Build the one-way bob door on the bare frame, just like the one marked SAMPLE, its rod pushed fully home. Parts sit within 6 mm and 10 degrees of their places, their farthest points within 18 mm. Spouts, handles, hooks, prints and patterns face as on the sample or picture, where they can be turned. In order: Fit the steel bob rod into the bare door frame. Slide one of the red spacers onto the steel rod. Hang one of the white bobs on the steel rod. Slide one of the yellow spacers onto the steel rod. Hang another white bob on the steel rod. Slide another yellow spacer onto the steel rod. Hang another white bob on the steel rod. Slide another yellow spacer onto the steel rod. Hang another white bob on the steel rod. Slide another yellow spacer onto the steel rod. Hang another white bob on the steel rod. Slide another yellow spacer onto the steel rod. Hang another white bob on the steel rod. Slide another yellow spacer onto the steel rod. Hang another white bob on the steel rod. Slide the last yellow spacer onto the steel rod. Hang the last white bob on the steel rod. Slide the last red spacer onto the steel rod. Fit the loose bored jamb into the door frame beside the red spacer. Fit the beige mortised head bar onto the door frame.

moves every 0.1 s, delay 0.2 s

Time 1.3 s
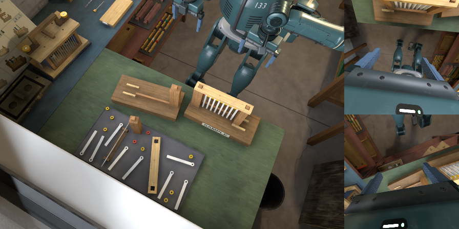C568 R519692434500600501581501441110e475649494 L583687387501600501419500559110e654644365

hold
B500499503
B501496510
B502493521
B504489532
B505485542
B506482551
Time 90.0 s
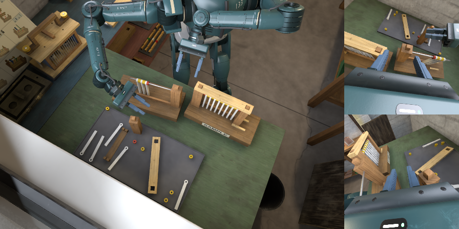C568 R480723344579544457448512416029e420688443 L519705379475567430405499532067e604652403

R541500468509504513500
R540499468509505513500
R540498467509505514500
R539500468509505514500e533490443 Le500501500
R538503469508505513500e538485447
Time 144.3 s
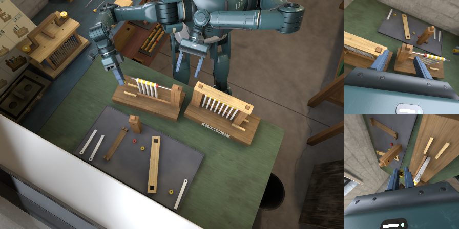C568 R451718377534574442504560580015e429715471 L519705379475567430405499532067e604652403

R500522515504507488500
R503520506503504492500
R503514501502502496500
R502507499501501498500
R501503499
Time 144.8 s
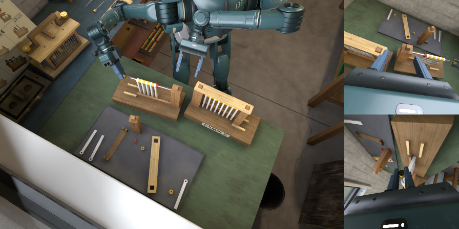C568 R449727387542571443525551582015e439723484 L519705379475567430405499532067e604652403

hold
R500501500500501500500
hold
R500500500500500500500
hold
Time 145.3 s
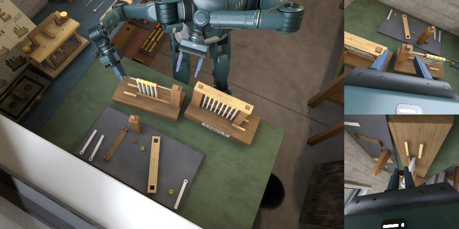C568 R450729387542571443527550582015e440723485 L519705379475567430405499532067e604652403

hold
R503496499
R506492497e496500495
R509490496e495500493
R511490496
R512494496
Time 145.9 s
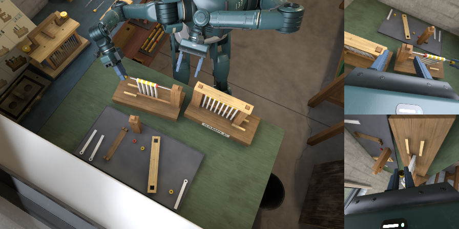C568 R451727386542571443527550582015e439723484 L519705379475567430405499532067e604652403

R513498496
R517499494
R521499493e496499493
R519500493
R514500495
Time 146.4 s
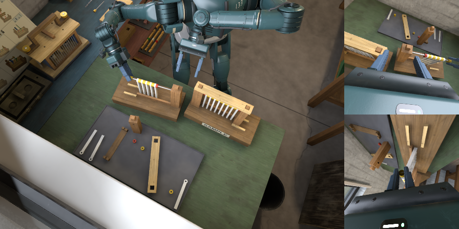C568 R459724383542571443527550582015e437721482 L519705379475567430405499532067e604652403

R508500498
hold
hold
hold
R500500500500500500514
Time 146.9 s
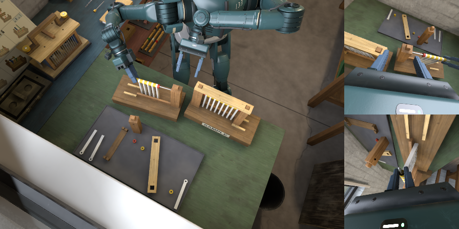C568 R465724382542571443527550582015e436721480 L519705379475567430405499532067e604652403

hold
hold
hold
R499498501
R497495504
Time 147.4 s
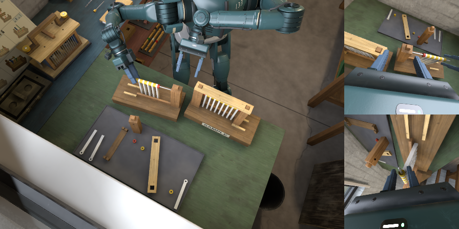C568 R465724382542571443527550582029e436721480 L519705379475567430405499532067e604652403

R494489506500499501500
R491480508499497504500e496497495
R493477503499495507494e490493488
R498480494498493510500e485487481
R506488482497492512500e482483474
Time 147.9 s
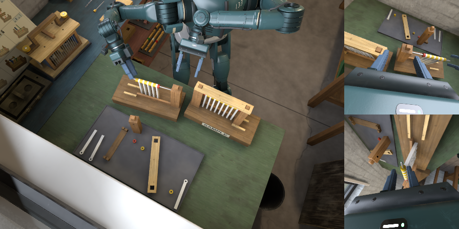C568 R462718384541572444522552582029e435720479 L519705379475567430405499532067e604652403

R514499470497491514500e480479468
R520507462497490515500e479475463
R523511458496490515500e482472457
R524512457496490514500e485471455
R523512457496490514500e490469451
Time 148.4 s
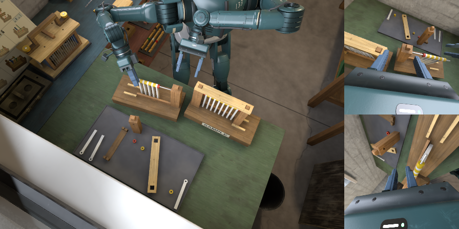C568 R468716370532578446494558581023e425710464 L519705379475567430405499532067e604652403

R523513457496490515500e494468449
R524512457496490515500
R524512456496490514500
R523512456496490514500
R523512456496490515500
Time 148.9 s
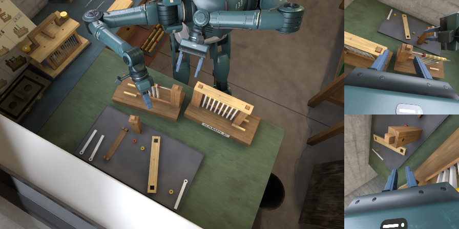C568 R481723347520582446463557573023e421693436 L519705379475567430405499532067e604652403

R523512456496491515500e522476448
R523512456496491515500
R523511456496490515500
R523512457497490514500
R523511456496490514500
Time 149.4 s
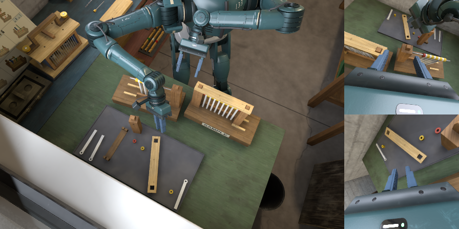C568 R494729324508582443435548560023e431679407 L519705379475567430405499532067e604652403

R523511456496490515500e539492462
R523511456496490515500e542493465
R523511455496490515500e544498468
R523512455496490514500e545505471
R521515458496490515500e545509475
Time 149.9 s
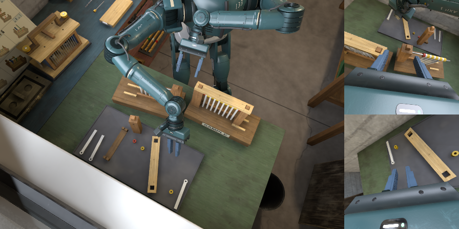C568 R508736300498579439415530542023e452675385 L519705379475567430405499532067e604652403

R519519462496490515500e545513478
R515523468497490514500e540514484
R510528476497492512500
R506525483497494510500
R503518490498496506500
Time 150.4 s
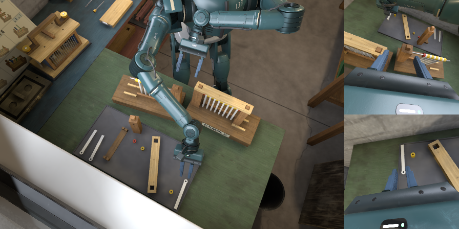C568 R519746281489574433403508524023e476680372 L519705379475567430405499532067e604652403

R500510496499497503500
R499504498
hold
R500501500
hold
